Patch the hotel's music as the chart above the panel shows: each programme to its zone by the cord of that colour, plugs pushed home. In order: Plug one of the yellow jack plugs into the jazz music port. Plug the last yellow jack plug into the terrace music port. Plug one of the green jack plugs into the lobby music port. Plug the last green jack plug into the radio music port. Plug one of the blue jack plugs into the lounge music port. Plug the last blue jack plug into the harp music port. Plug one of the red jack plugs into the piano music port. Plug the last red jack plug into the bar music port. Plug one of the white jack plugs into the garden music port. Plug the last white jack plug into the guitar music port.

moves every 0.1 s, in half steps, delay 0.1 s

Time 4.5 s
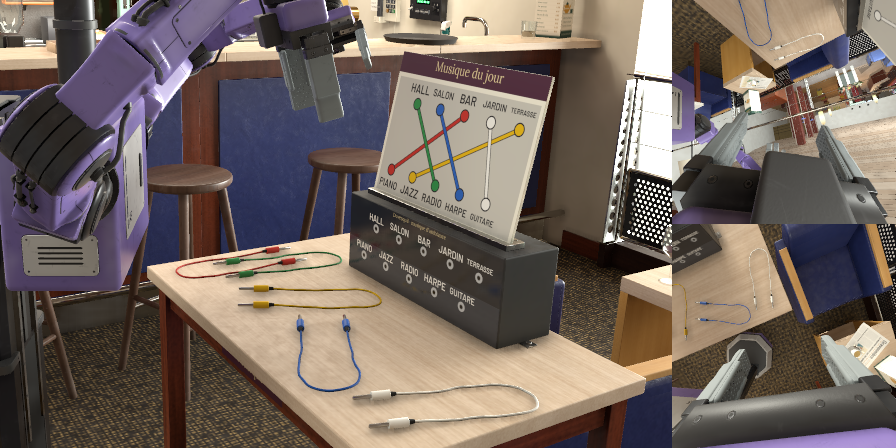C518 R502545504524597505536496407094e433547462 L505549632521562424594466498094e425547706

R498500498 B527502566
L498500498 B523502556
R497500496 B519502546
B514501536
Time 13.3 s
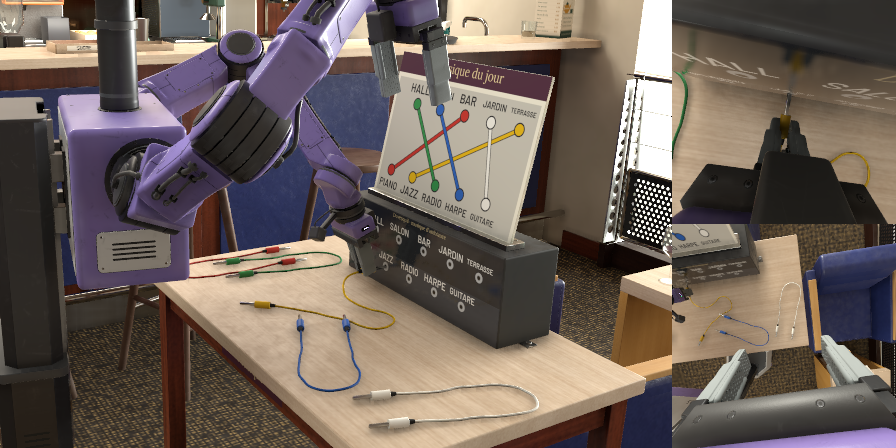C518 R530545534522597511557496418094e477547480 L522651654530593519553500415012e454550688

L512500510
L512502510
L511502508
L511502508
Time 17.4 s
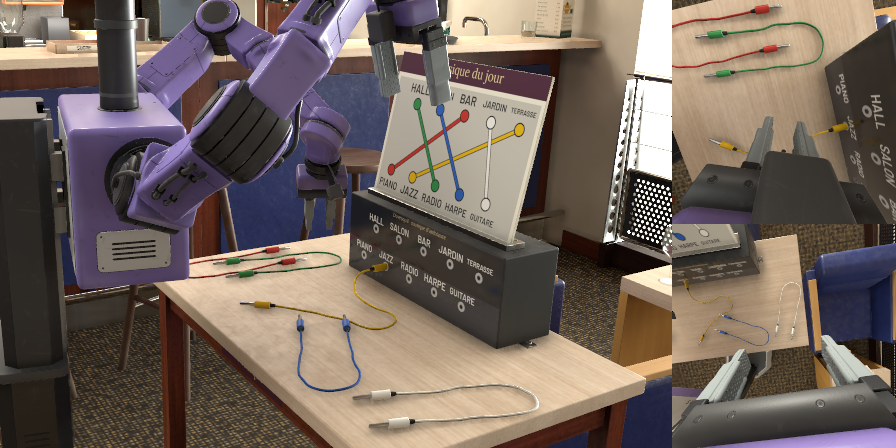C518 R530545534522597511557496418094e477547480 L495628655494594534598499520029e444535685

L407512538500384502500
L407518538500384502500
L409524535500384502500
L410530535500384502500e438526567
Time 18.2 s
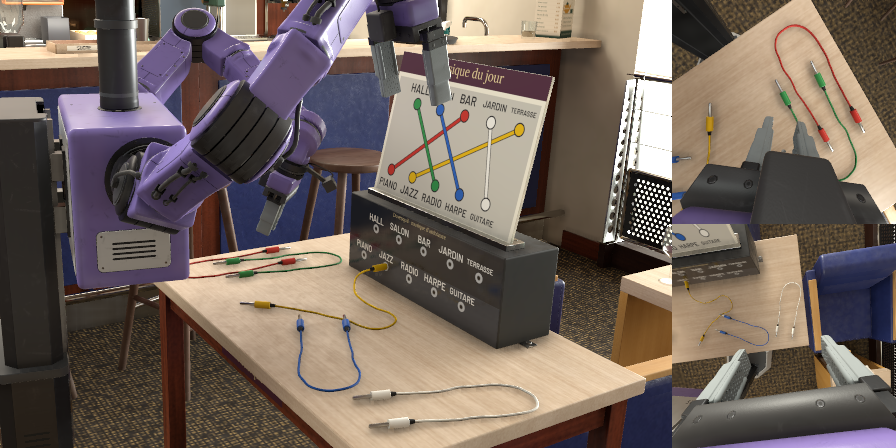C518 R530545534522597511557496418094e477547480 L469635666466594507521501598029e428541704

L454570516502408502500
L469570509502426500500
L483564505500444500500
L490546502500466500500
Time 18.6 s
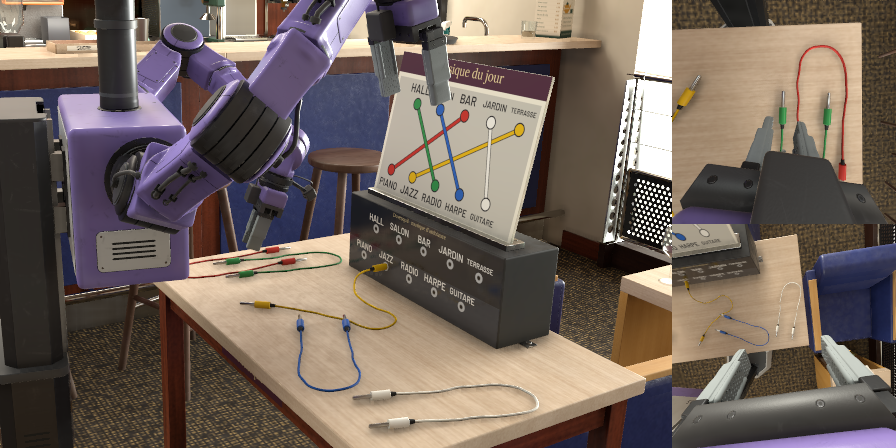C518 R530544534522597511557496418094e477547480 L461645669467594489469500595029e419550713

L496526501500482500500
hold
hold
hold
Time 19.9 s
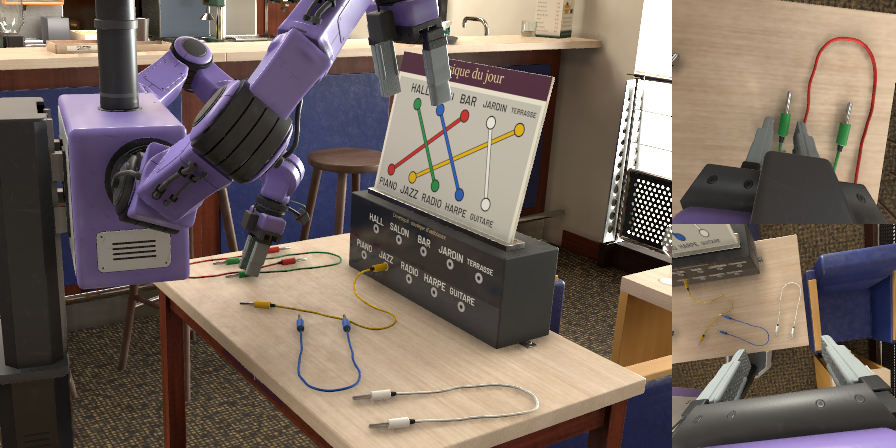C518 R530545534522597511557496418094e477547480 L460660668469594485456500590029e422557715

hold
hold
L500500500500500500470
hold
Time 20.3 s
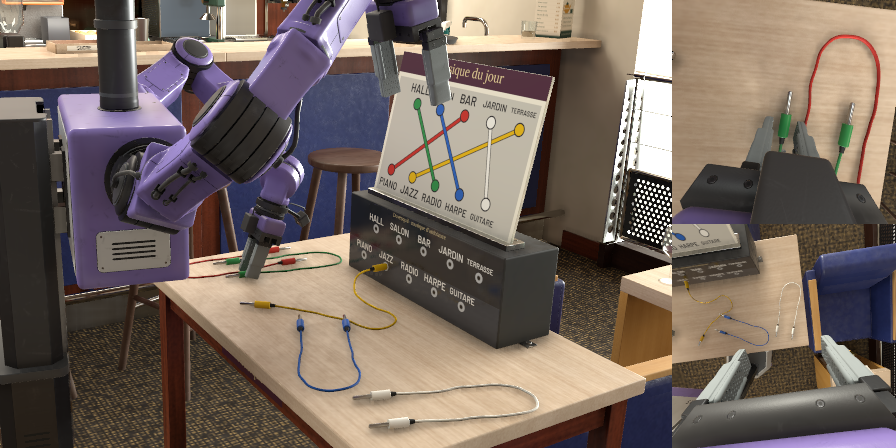C518 R530545534522597511557496418094e477547480 L460661668470594485456500590029e422557715

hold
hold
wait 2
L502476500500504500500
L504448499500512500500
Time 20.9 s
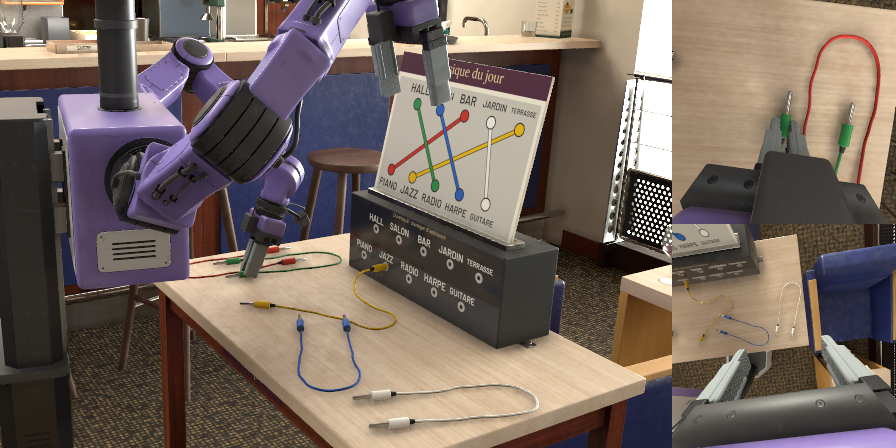C518 R530545534522597511557496418094e477547480 L460661668469594485456500590012e422557715

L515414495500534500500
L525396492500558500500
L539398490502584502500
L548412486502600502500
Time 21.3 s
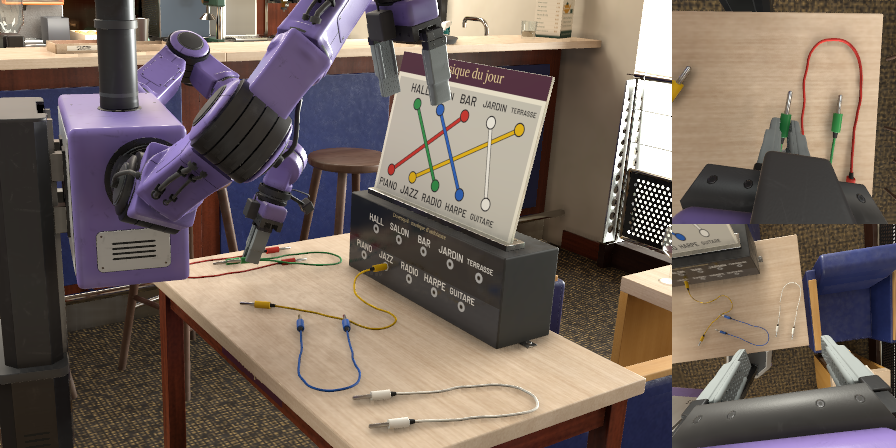C518 R530545534522597511557496418094e477547480 L461653668469594488465501594013e421552713

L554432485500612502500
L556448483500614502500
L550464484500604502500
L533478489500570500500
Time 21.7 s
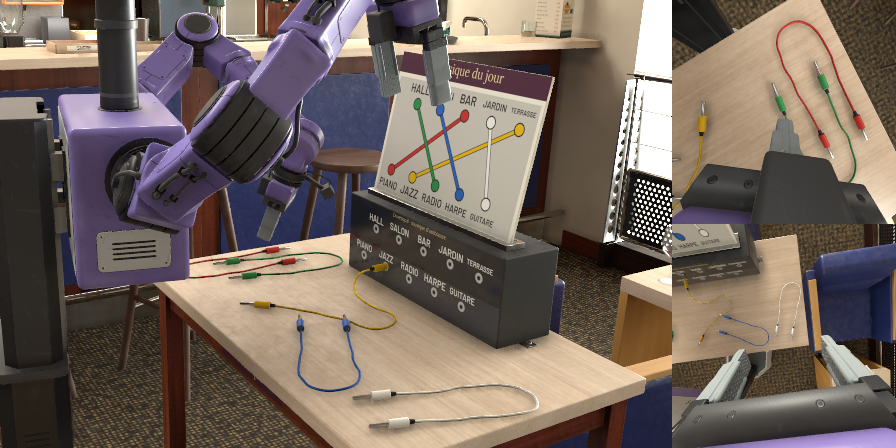C518 R530545534522597511557496418094e477547480 L468639666467594506516500599000e430543704

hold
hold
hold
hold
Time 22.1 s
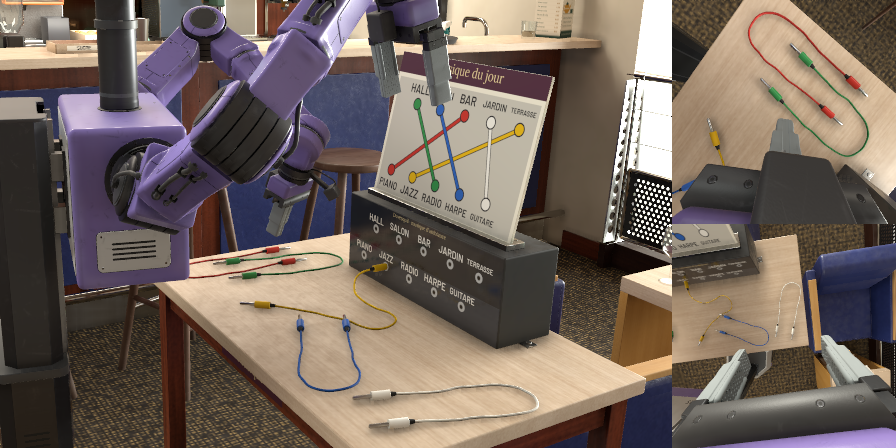C518 R530545534522597511557496418094e477547480 L473636664471594518552500586000e434540699

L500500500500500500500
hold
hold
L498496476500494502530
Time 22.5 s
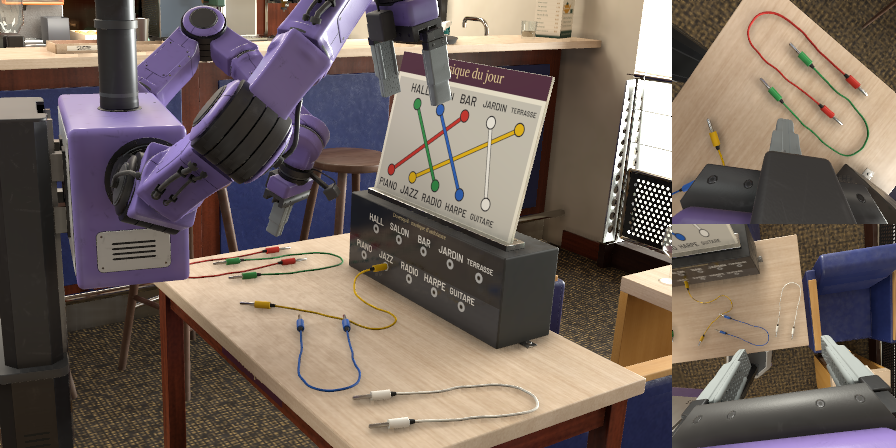C518 R530545534522597511557496418094e477547480 L473636664471594518552500585000e434540699

L498492450500486502500
L497492409503474504500
L496498379503466506500
L497514357503460508500
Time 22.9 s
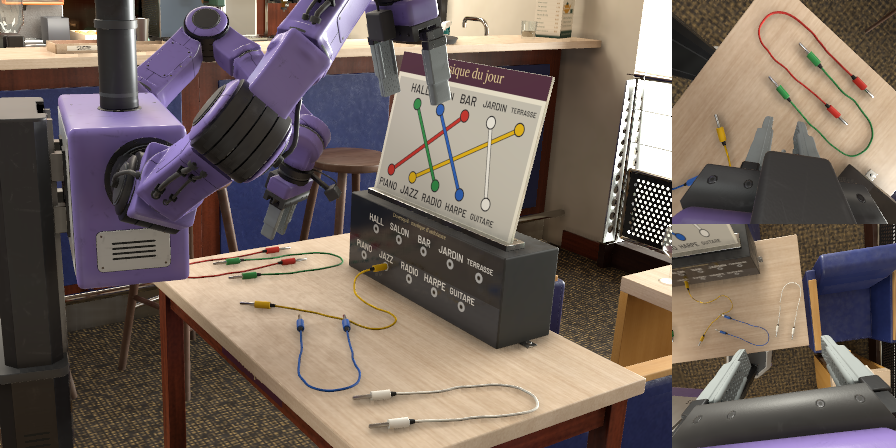C518 R530544535522597511557496418094e477547480 L473635659469594517547500588030e437540697

L497532348501456508500
L496556365501460508500
L496572389499464506500
L496578428499474504500
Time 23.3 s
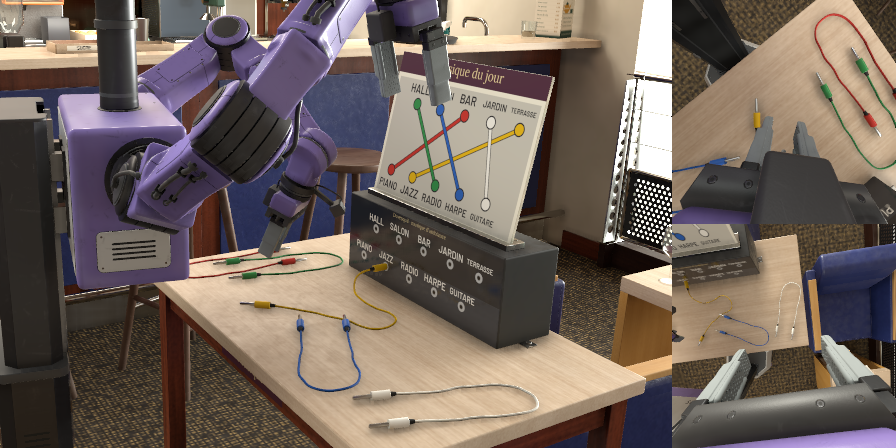C518 R530545534522597511557496418094e477547480 L472638637463592511527499596030e450544688

L497570456
L499550480498490500500
hold
hold
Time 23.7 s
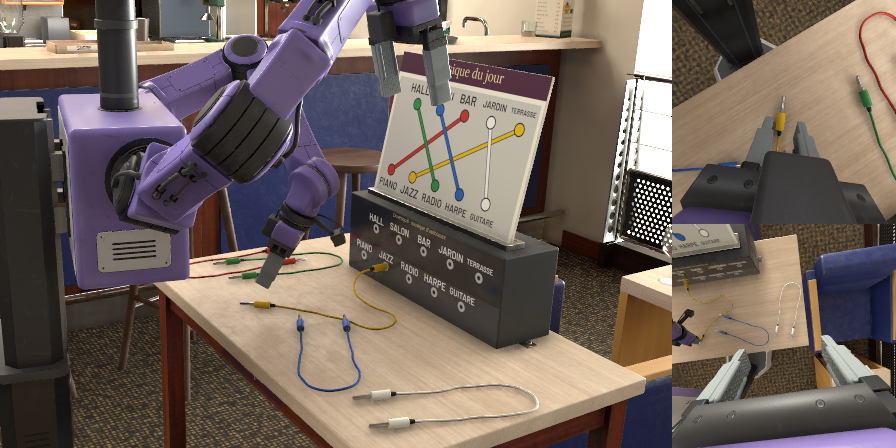C518 R530545534522597511557496418094e477547480 L472649627459591507517500599030e458553683

hold
hold
L500520500500496500500
L500538500500492500500e510518496
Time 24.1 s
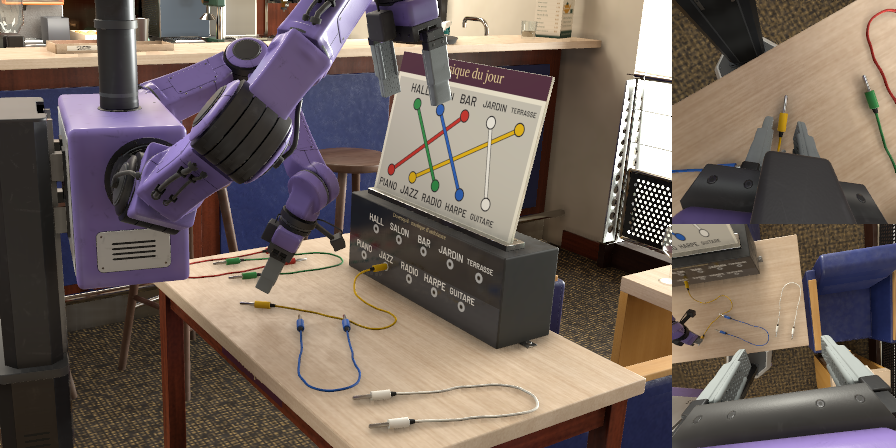C518 R530545534522597511557496418094e477547480 L472651627460591506515500599030e458554683

L500552500500490500500
L500552500500492498500
L500542500
L500528500
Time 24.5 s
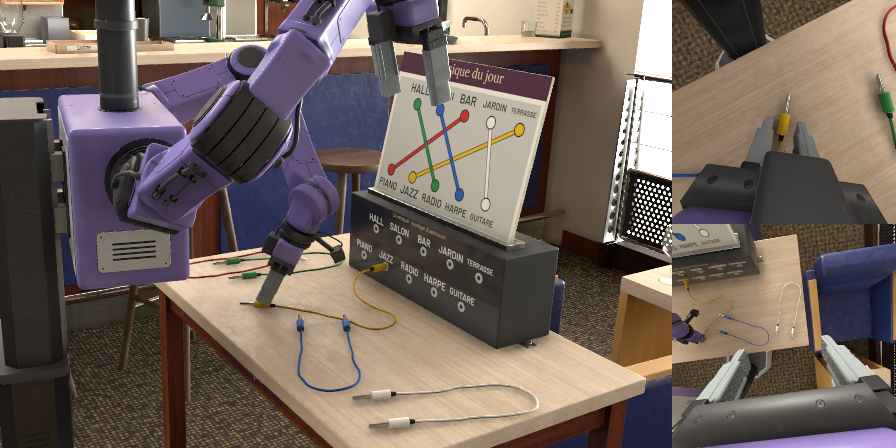C518 R530545534522597511557496418094e477547480 L472658627459591504511500599030e460557683

L500516500
hold
hold
hold
L500502500500500500470
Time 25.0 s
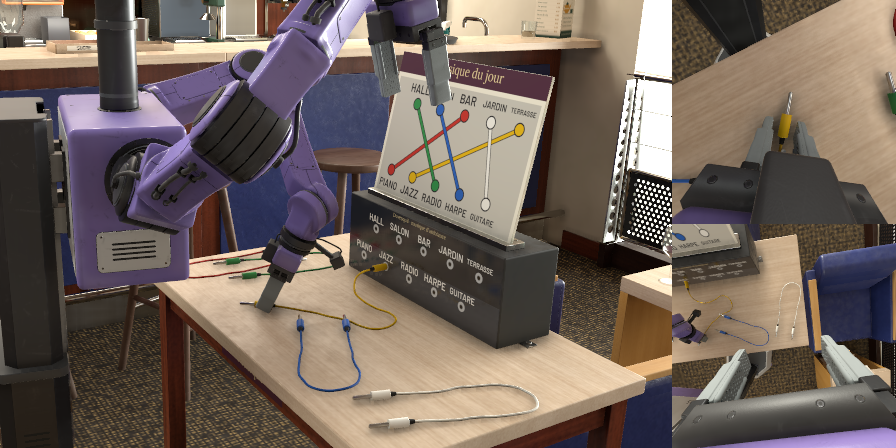C518 R530545534522597511557496418094e477547480 L472661627460591504510500599030e461559682

hold
hold
hold
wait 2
L502474500500502500500
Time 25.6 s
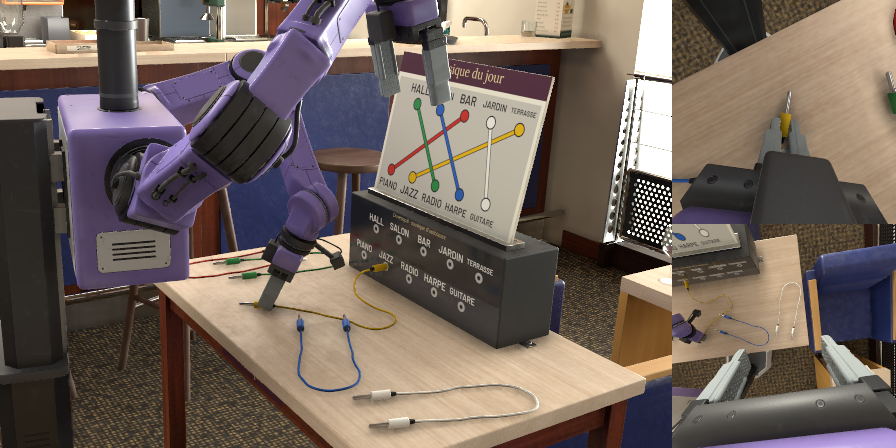C518 R530545534522597511557496418094e477547480 L472661627460591504510500599012e461559682

L510446496502510500500
L532408487504532499500
L559388474508556499500
L589390459512584496500
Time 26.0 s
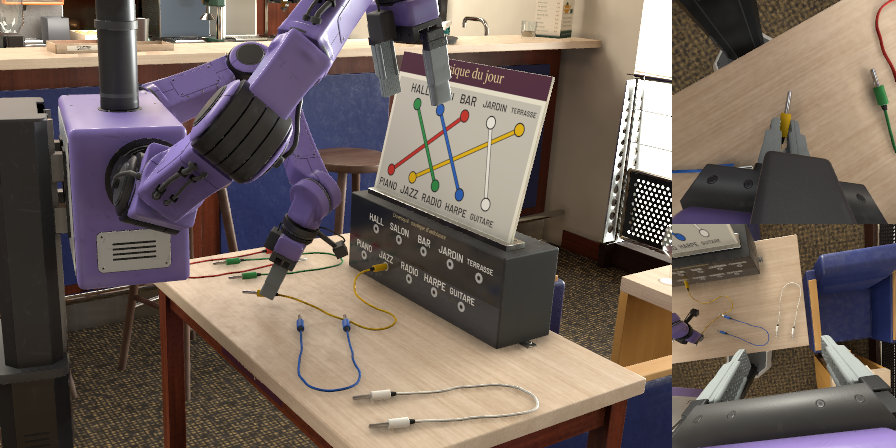C518 R530545535522597511557496418094e477547480 L474652626461592508518499598012e460555682

L611406445515602493500
L625428435515616491500
L632446428514620490500e513474346
L635458421512622486500e506486361
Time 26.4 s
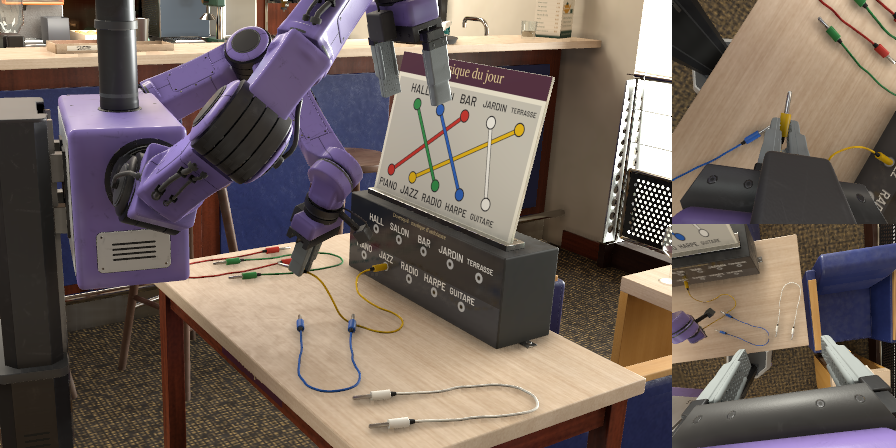C518 R530545534522597511557496418094e477547480 L491638618475591532565492575012e462547663

L636468417510622484500e504502388
L638476413505622483500e510522425
L640480412503624481500e517536457
L642486414499624482500
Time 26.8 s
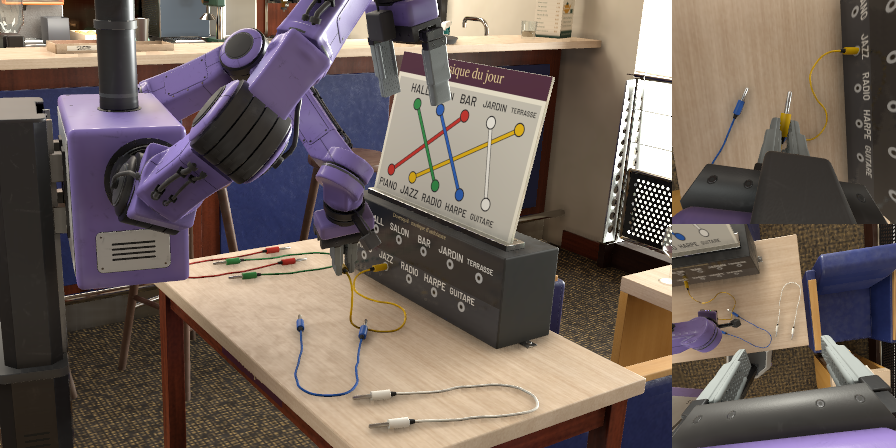C518 R530545534522597511557496418094e477547480 L509633607502590543594484529012e463546644

L641490420497624480500
L641492434495622481500
L640494449491620481500
L635500472489610484500
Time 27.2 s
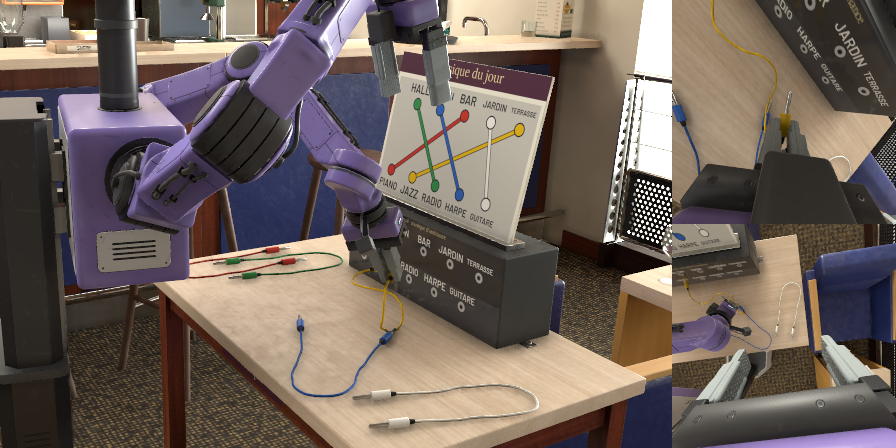C518 R530545534522597511557496418094e477547480 L530631594535589530591476466012e466552642

L631508497490596487500
L612514516490572491500
L589518526493548493500
L556514521495526495500
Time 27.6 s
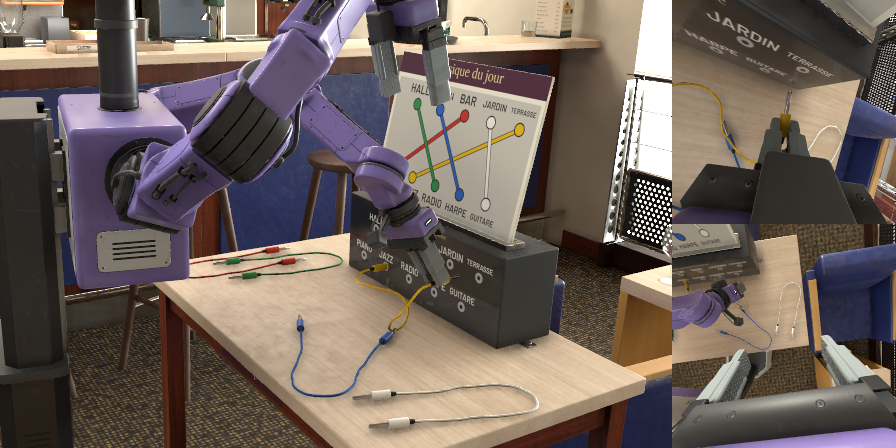C518 R530545534522597511557496418094e477547480 L550632591549587502559468426012e469559650

hold
hold
L503500504
hold
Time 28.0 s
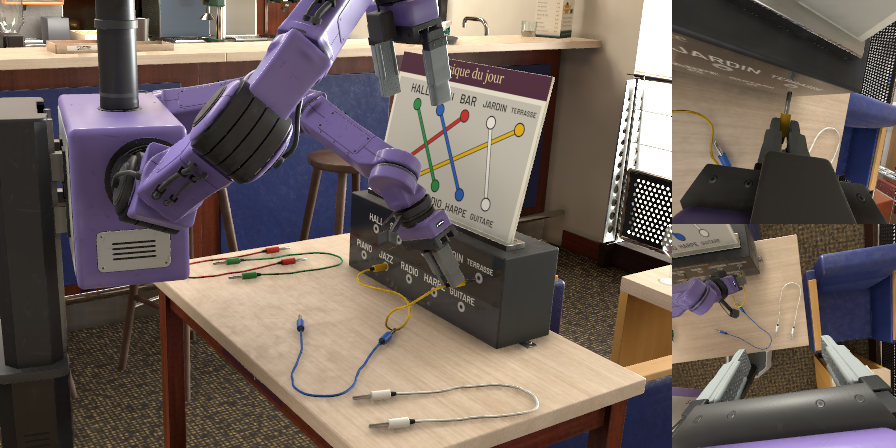C518 R530545534522597511557496418094e477547480 L557633593551586495550466420012e470564652

L500500502
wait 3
L502500502
L505502505
L509502507500500502500
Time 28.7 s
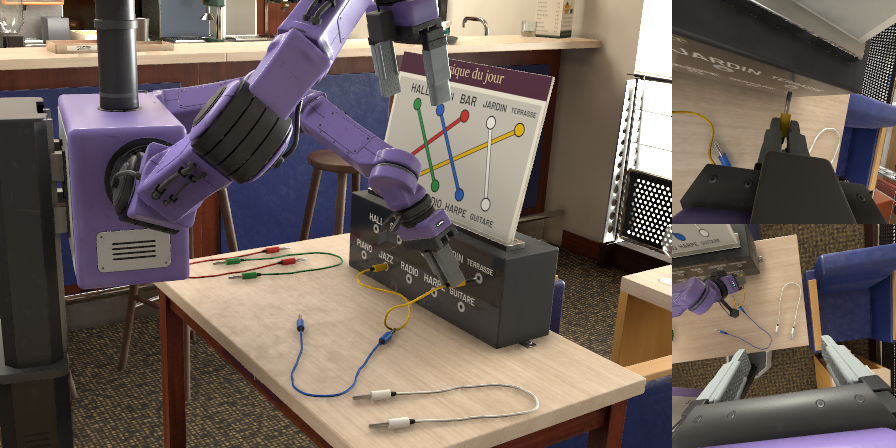C518 R530545534522597511557496418094e477547480 L557633594551586495550465421012e470564653

L510502509
L511500508
L511500508
L511500508
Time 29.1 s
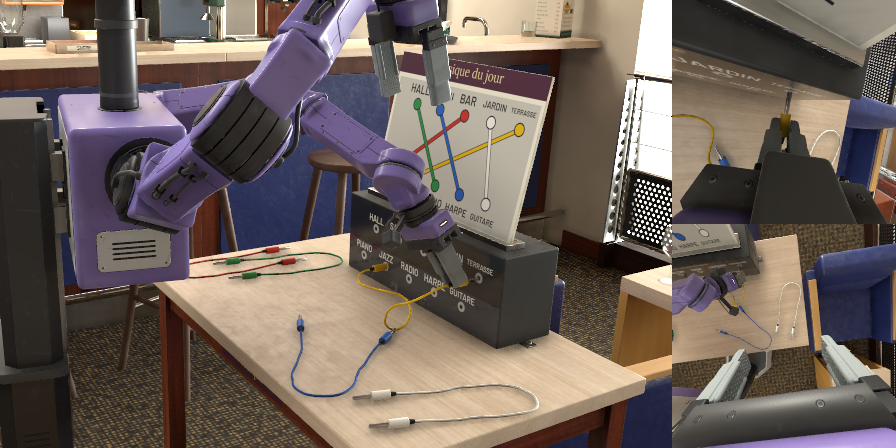C518 R530545534522597511557496418094e477547480 L559634594550586495550466420012e471565652

L514502510
L512502510
L512502510
L512500510
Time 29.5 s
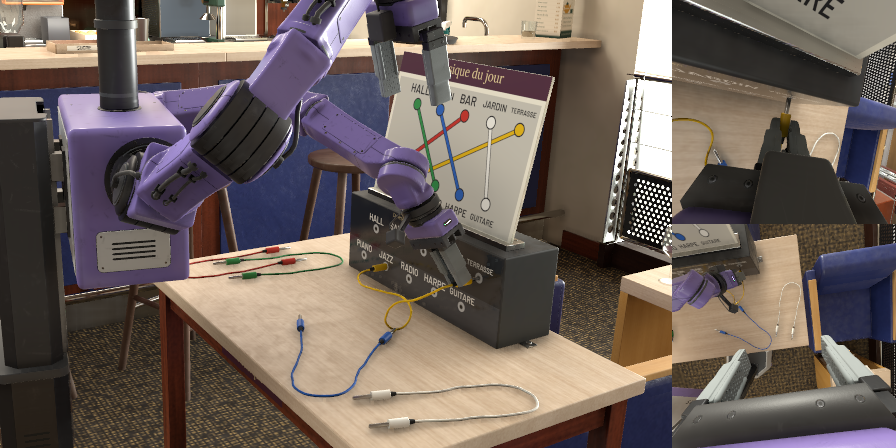C518 R530545534522597511557496418094e477547480 L560634595551586495550466420012e471566652

L514500512
L518500513
L518500513
L516500512
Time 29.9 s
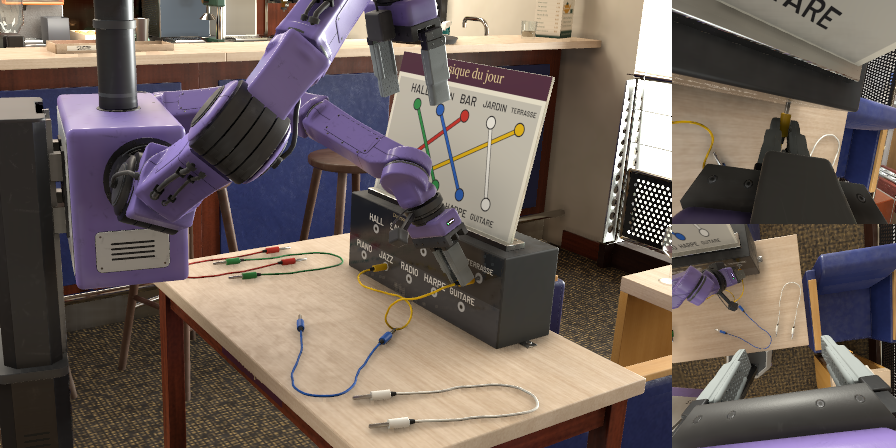C518 R529544534522597511557496418094e477547480 L561634596550586495550466420012e471567651

L518500513
L521502515
L523502516
L525502518
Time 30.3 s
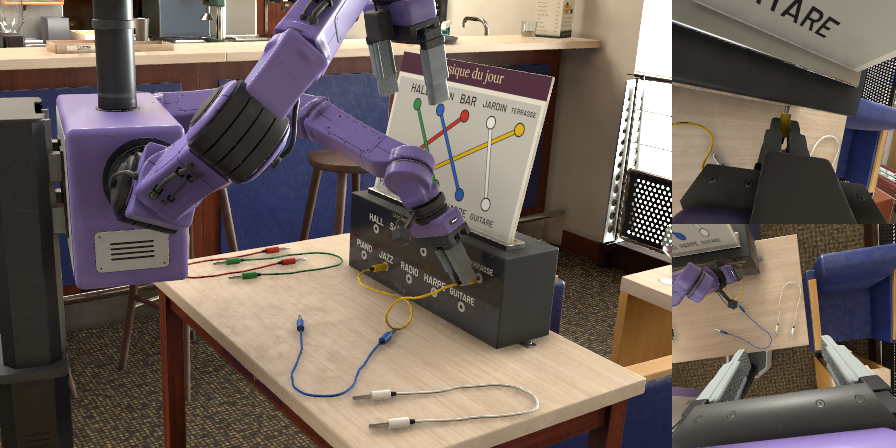C518 R529544534522597511557496418094e477547480 L562633597549587494550466420012e471568651

L525502518
L523502516
hold
L514500512
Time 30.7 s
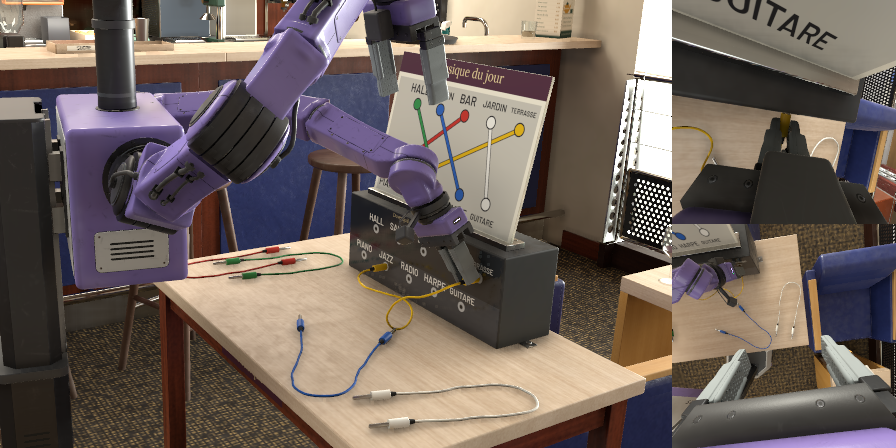C518 R529544534522597511557496418094e477547480 L564634598549587494550466420012e472569650

L507500507
L505500505
L501500504
hold
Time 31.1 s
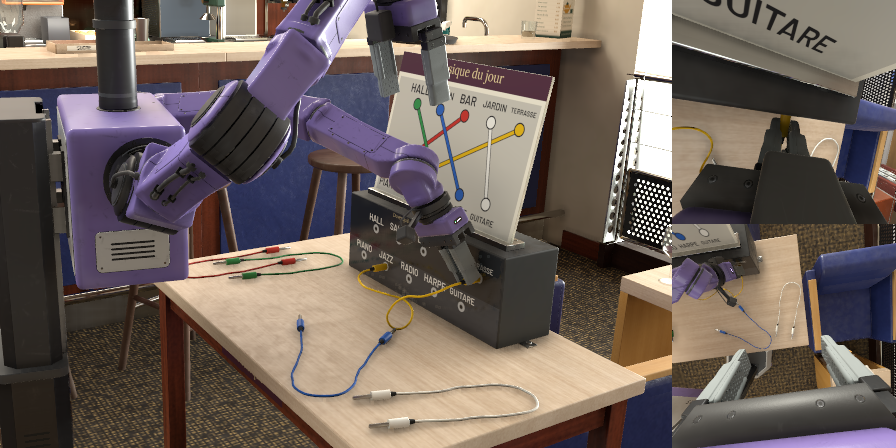C518 R529545534522597511557496418094e477547480 L564634598549587494550466420012e471569651

hold
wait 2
L503500504
L505500505500500500500
L509500507
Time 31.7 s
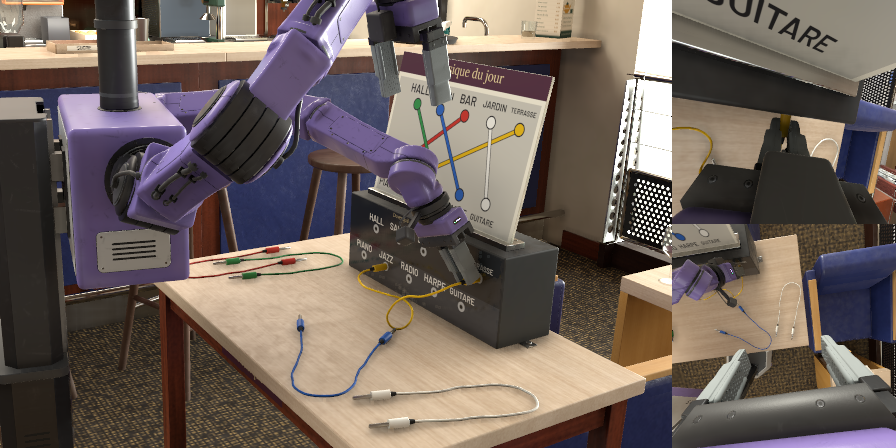C518 R530545534522597511557496418094e477547480 L564634598550586494550466420012e471569651

L511500508
L516500512
L518500513
L518500513
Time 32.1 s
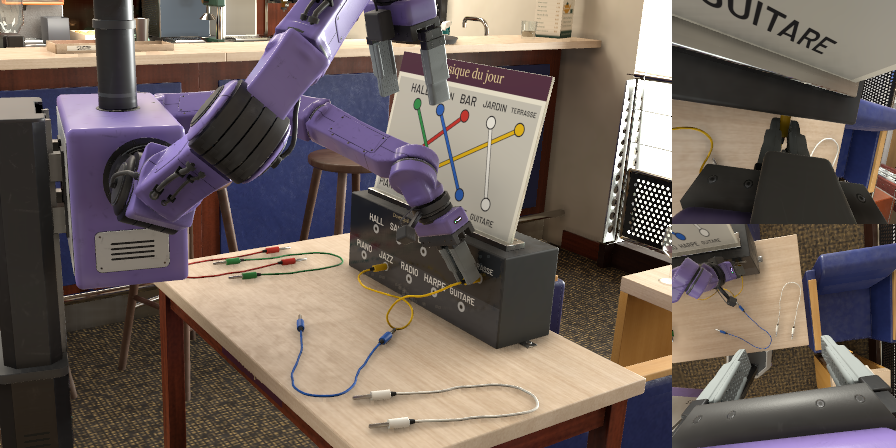C518 R529544534522597511557496418094e477547480 L564633598549587494550466420012e471569650

hold
hold
hold
L513500508
L509500507
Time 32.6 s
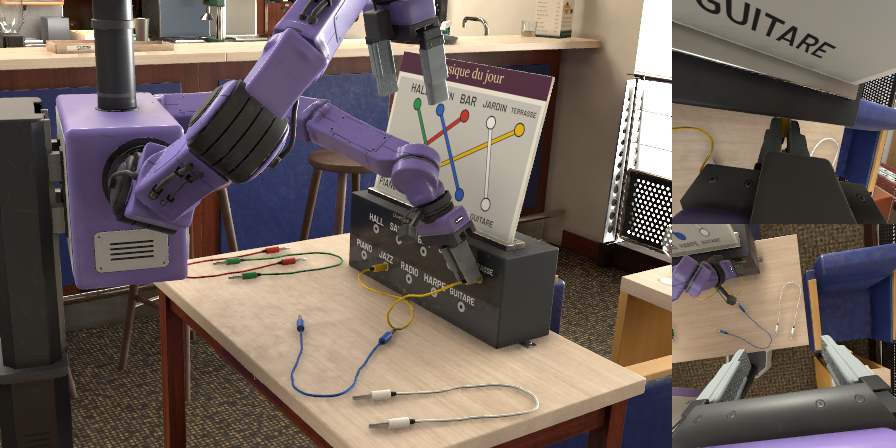C518 R529544534522597511557496418094e477547480 L565633598548587493550466420012e472570650

L507500505
L505500503
hold
hold
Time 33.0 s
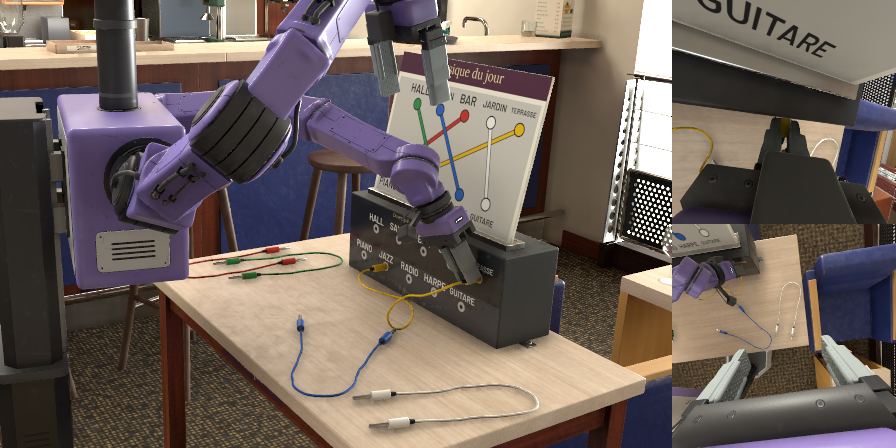C518 R529544534522597511557496418094e477547480 L565633598549587494550466420012e472569650

L505500503
hold
hold
L500500502500500500500
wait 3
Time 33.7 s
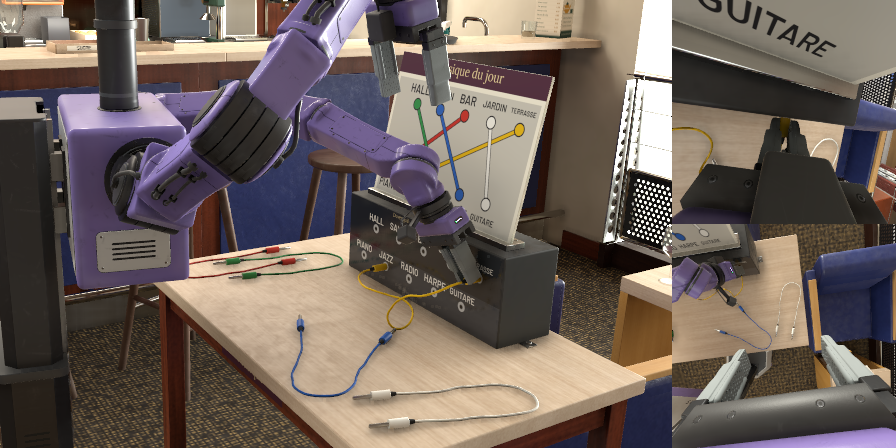C518 R530545534522597511557496418094e477547480 L565633598549587494550466420012e471569651

hold
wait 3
L500500500500500500512
hold
hold
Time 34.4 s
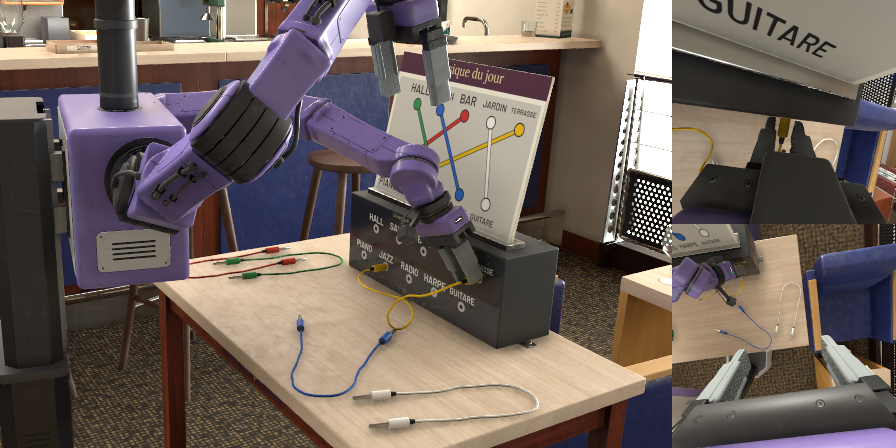C518 R530545534522597511557496418094e477547480 L565633598549587494550466420024e471569651

hold
L498494498500498500500
L491476495502494500500
L476456492502484500500
L447446486505460503500
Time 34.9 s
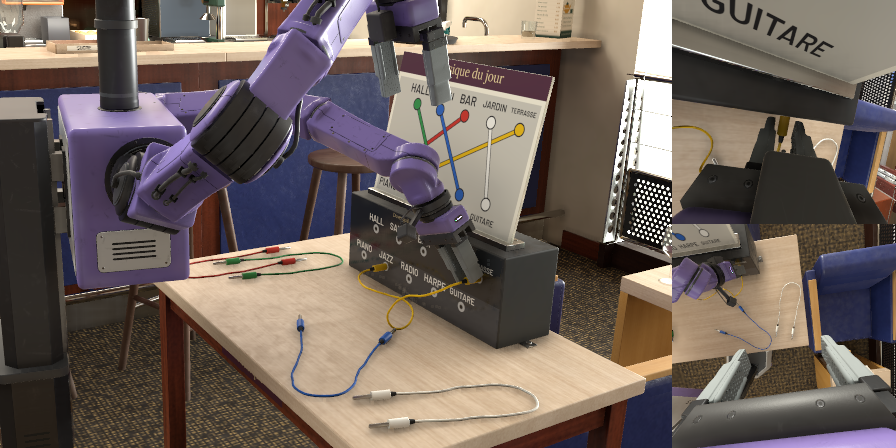C518 R530545534522597511557496418094e477547480 L564632598549587495551466421024e471569651

L415448488505432505500
L389464500508408509500
L372482521508394511506
L359498552506386513500
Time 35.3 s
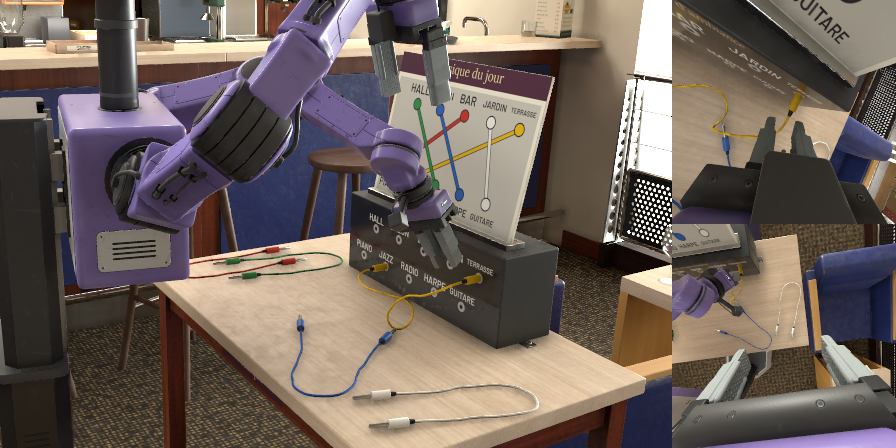C518 R530545534522597511557496418094e477547480 L554625596547588509571469437024e469558648

L350508575505384515500
L346512600503386516500
L344514613501388516500
L344514621498392514500
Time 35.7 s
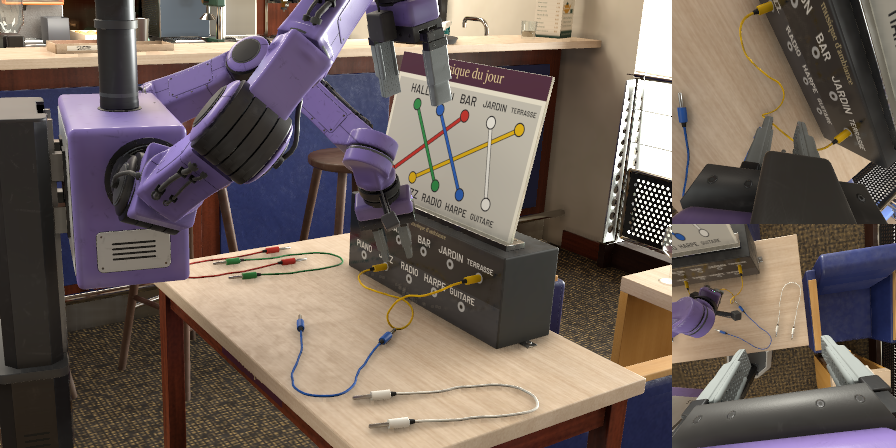C518 R530545534522597511557496418094e477547480 L533625606527590534596475488030e465549648

L346516625496396513500
L348518626494398513500e463476620
L352520626494400513500
L354524623492402511500
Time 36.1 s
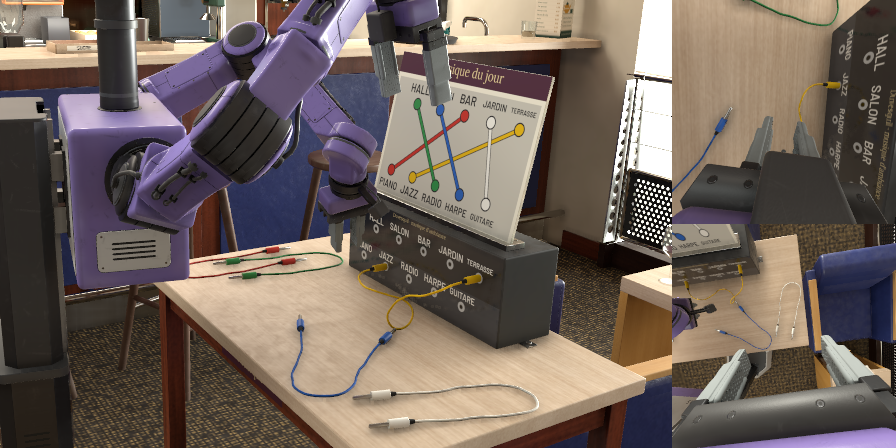C518 R530545534522597511557496418094e477547480 L507628627498592539587483547030e461544663

L356526621492402511500
L357530619489402510500
L359536616489400508500
L362546612489398506500
